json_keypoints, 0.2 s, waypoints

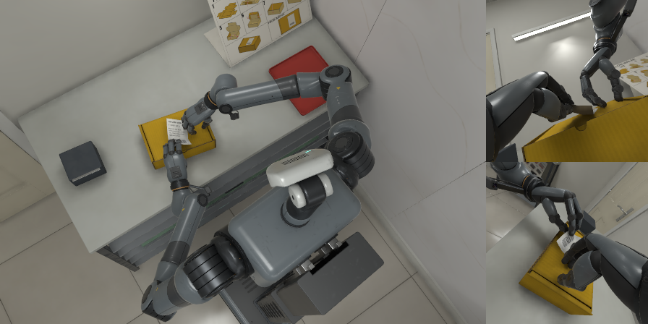R 540 -51 96, 1 5 -100, 24 97 5, 23, tips 17 26 124, 25 65 124, 6 65 125, -14 66 121. L 526 47 115, 78 -44 -44, -46 5 -88, 0, tips 16 -43 122, 24 -52 125, 6 -53 123, -13 -48 120. Base. Camera -35 257 1572, 24 -23 -94, -61 -79 4
{"right": {"points": [538.7, -56.9, 215.6, 535.4, -71.8, 94.7, 545.4, -30.5, 96.9], "thumb": [16.7, 26.3, 123.9], "index": [25.2, 65.3, 124.3], "middle": [5.6, 65.3, 124.6], "ring": [-14.3, 66.0, 121.2]}, "left": {"points": [432.3, 99.9, 167.9, 521.6, 47.5, 106.5, 530.9, 46.4, 124.1], "thumb": [16.4, -43.3, 122.3], "index": [24.0, -52.4, 124.7], "middle": [5.6, -53.4, 122.9], "ring": [-12.6, -47.5, 120.3]}, "base": [0.0, 0.0, 0.000]}

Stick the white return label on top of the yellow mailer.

{"right": {"points": [538.0, -57.1, 211.6, 534.9, -69.8, 90.6, 543.8, -31.4, 92.8], "thumb": [17.8, 29.0, 123.6], "index": [25.0, 65.5, 124.3], "middle": [5.6, 65.6, 124.4], "ring": [-14.2, 66.0, 121.2]}, "left": {"points": [433.5, 102.1, 185.0, 521.4, 47.3, 123.5, 530.7, 46.0, 141.2], "thumb": [19.2, -55.1, 117.5], "index": [22.9, -41.9, 120.2], "middle": [5.6, -50.3, 122.2], "ring": [-12.6, -47.6, 120.4]}, "base": [0.0, 0.0, 0.001]}
